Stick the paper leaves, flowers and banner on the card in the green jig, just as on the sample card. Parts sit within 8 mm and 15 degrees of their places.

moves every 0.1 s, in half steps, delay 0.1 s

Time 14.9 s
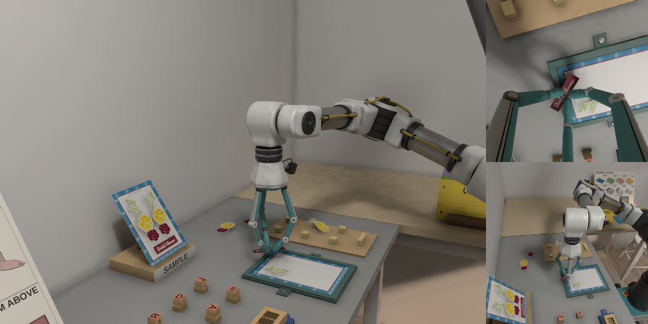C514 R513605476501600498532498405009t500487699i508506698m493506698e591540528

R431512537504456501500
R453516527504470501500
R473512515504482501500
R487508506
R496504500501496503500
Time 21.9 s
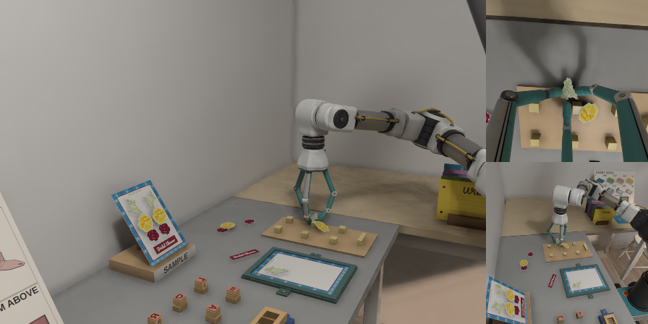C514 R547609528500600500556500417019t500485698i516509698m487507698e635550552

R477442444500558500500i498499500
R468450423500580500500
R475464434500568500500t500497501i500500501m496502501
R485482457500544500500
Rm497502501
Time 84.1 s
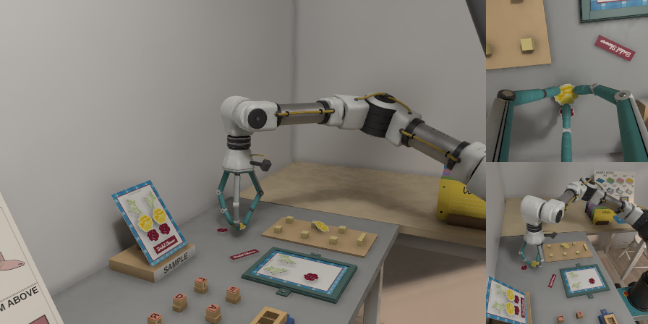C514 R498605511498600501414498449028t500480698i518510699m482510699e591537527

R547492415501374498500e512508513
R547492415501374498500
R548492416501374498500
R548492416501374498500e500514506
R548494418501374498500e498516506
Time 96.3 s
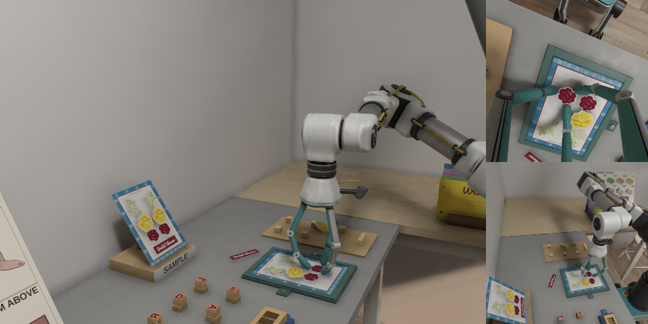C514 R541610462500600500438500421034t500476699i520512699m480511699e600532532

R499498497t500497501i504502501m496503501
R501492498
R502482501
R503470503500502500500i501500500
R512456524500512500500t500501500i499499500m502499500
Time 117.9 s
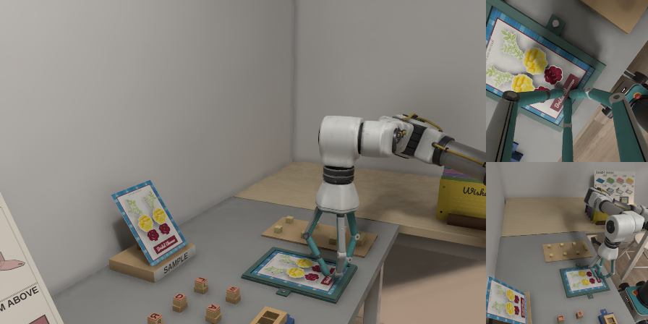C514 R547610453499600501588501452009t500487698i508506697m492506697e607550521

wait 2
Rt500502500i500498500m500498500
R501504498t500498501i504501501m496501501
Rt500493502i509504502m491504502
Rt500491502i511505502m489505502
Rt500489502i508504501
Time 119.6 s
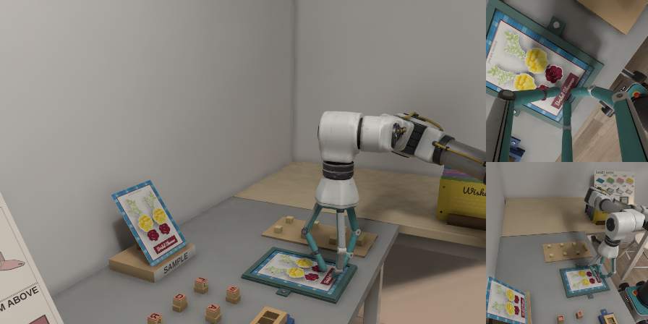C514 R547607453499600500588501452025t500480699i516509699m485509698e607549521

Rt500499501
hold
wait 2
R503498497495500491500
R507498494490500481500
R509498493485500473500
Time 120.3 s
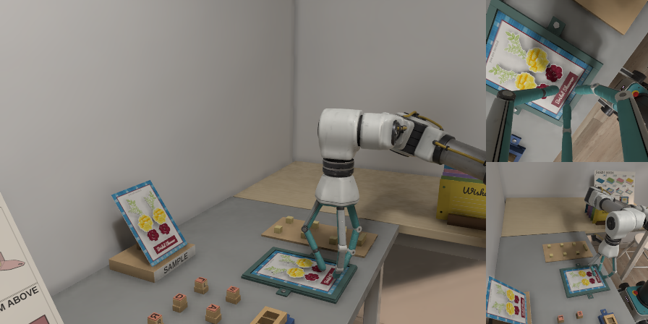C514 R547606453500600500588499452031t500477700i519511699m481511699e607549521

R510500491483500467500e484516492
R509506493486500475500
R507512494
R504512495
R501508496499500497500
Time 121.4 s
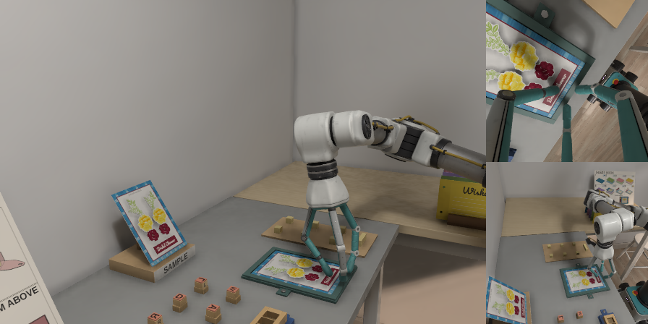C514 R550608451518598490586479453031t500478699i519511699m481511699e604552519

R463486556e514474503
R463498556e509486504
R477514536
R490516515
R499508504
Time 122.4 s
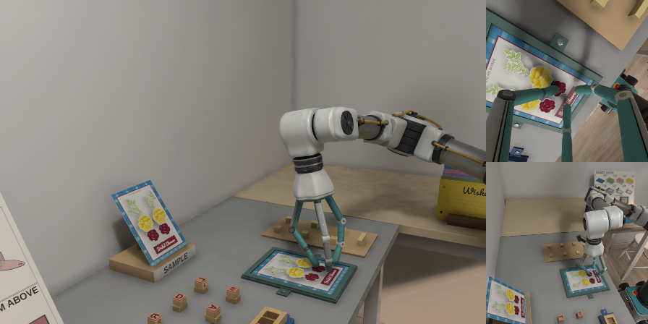C514 R544606460518598489586479453031t500478700i519511699m481511699e606548520

R472512521
R489512506
R497506501
R499496497
R495488502e498488495
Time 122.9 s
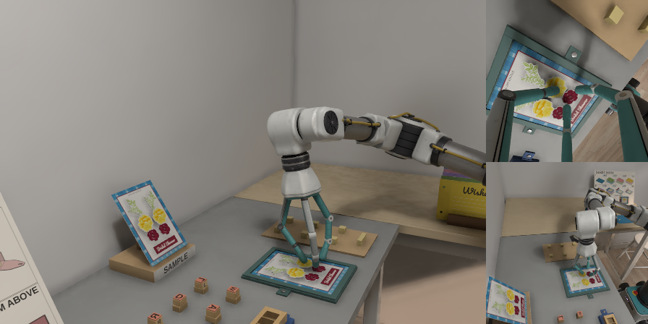C514 R539607465518598489586479453030t500479699i519511699m481511699e604550518

R465486518e487470478
R435490534e475474466
R437502533e471490469
R459516522e479508483
R483516510
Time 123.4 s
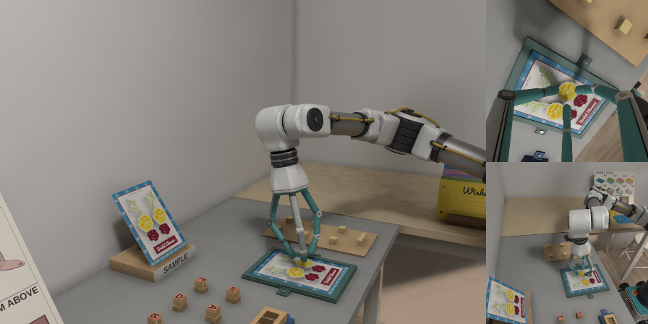C514 R532606469518598489586479453031t500478700i519511699m481511699e601546515

R495506502
R499492497
R496484490
R475480449
R456486411e442492430
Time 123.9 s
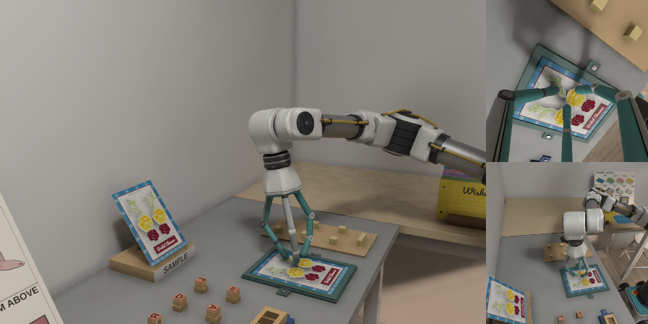C514 R529607470518598489586479453031t500478700i519511699m481511699e600547514

R457502412
R472516440
R489518474
R497510490
R500492496
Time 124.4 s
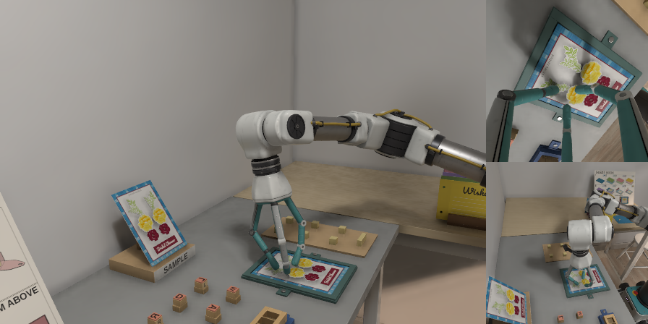C514 R523608458518598490586479453031t500478700i519511699m481511699e593546505

R507482494
R537480482
R569484473e530490533
R566498475e528496533
R545510484
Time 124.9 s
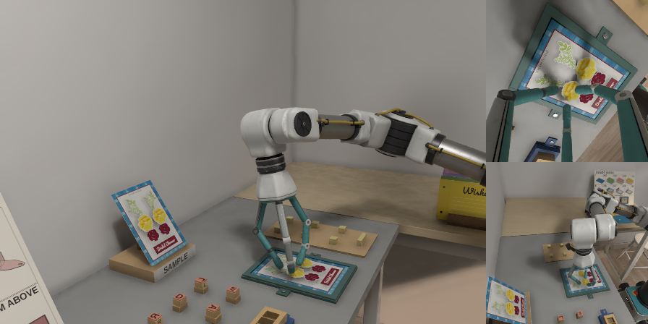C514 R527606456518598490586479453031t500478700i519511699m481511699e595545507

R519514490
R507508494
R502494494
R507488494
R532486485
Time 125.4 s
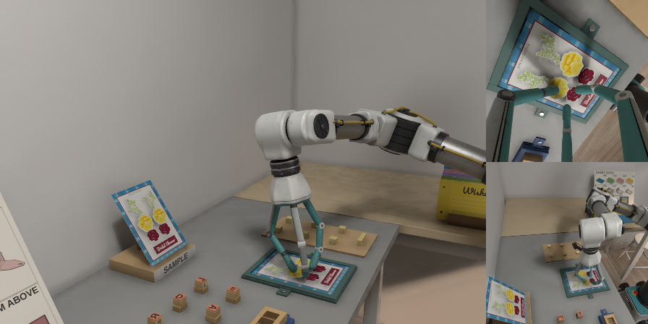C514 R532607454518598490586479453031t500478700i519511699m481511699e597545510

R559490476e522492521
R557504475e521500523
R539516483e511506515
R516518491
R506510496
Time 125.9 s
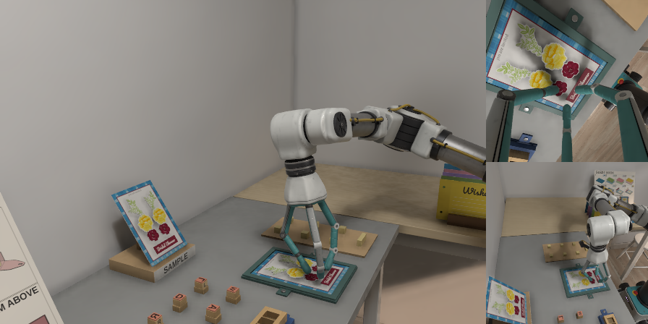C514 R540607451518598490586480453031t500478700i519511699m481511699e600544513

R501492498
R498476499
R496448500502500505500
R496422499506500511500e512458492
R503406497512500520500e524442494
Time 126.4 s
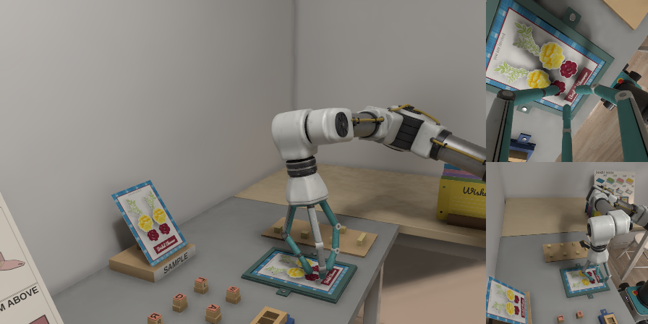C514 R540605451518598490586480453031t500478700i519511699m481511699e601543513

R509406493516500526500
R512424492516500526500
R510446491513500522500
R507468492
R504484495
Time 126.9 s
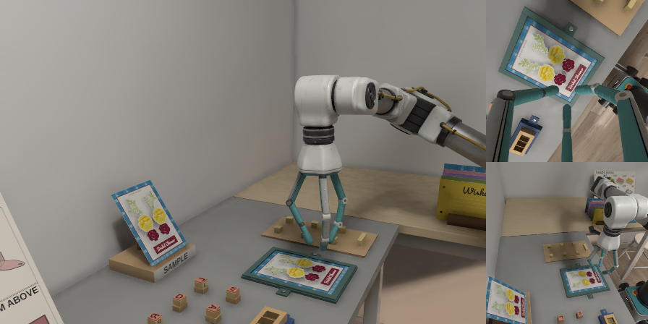C514 R540590451503600498587497452031t500478700i519511699m481511699e606532512

hold
hold
hold
hold
hold
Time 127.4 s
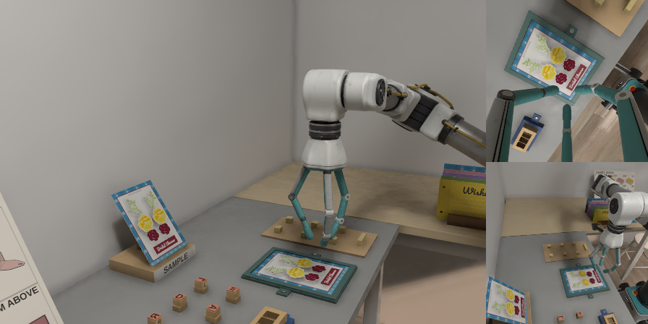C514 R540588451500600500588500452031t500478700i519511699m481511699e607531512

hold
hold
hold
hold
hold
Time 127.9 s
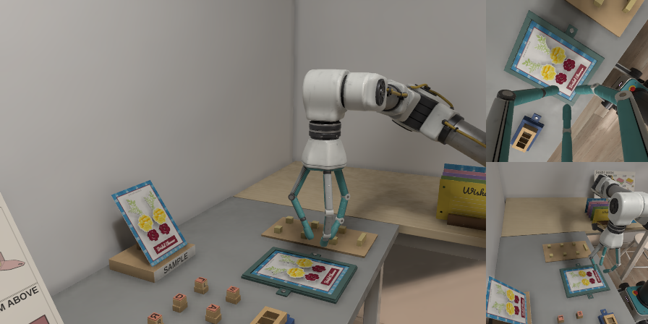C514 R540588451500600500588500452031t500478700i519511699m481511699e607531512

done
